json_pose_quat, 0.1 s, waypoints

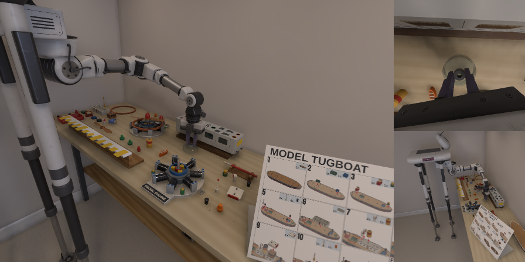R 627 -314 53, -1 -1 -100, 26 -97 1, 25. Base. Camera -41 -804 501, 75 52 -41, 60 -80 8
{"arm": {"position": [0.627, -0.314, 0.053], "rotation": [0.004, 0.991, 0.130, -0.005], "gripper": 0.025}, "base": [0.000, 0.000, 0.000]}

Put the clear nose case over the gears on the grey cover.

{"arm": {"position": [0.627, -0.314, 0.094], "rotation": [0.002, 0.992, 0.127, 0.000], "gripper": 0.016}}
